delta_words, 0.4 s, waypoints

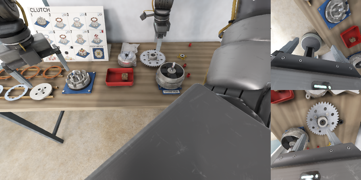R 119 373 589, 0 100 -1, -2 1 100, 70. L -293 292 279, 0 100 0, 76 0 65, 110. Base. Camera 1368, 0 80 60, 100 0 0

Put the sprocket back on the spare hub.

R left 7 down 46 away 34 tipaway 0 L away 1 tipaway 0 B500500500
